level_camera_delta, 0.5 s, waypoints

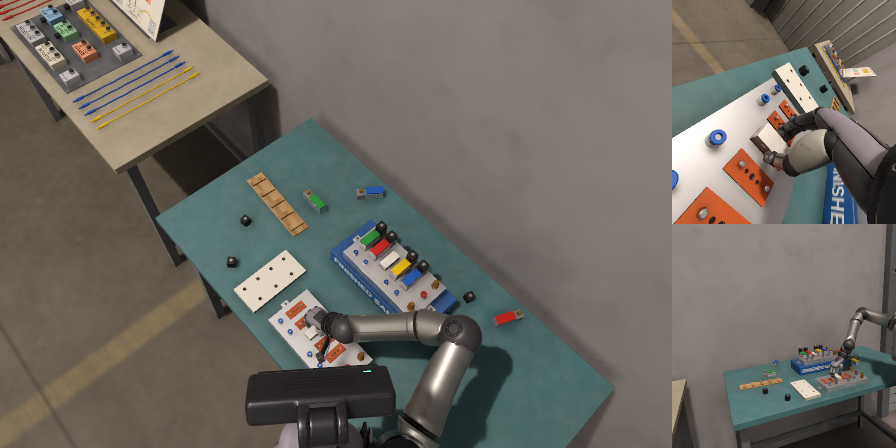R -7 1426 507, 1 100 2, -70 0 72, 20, tips 15 22 104, 21 55 105, 7 55 105, -8 36 47. Base. Camera 2323, 3 86 51, 100 -4 0

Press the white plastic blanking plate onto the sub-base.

R501498500500500500501t500498500i500501500m500501500r500500500 B500500500
